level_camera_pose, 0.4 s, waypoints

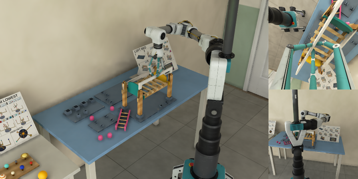R 151 1027 1875, -1 100 -2, -71 0 71, 16, tips 0 -8 198, 15 7 200, -16 8 199. Base. Camera 1296, 0 52 85, 100 0 0
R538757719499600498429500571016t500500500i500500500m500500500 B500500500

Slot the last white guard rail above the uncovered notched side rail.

R538758719499600498429500571001t500509497i496491498m503492498
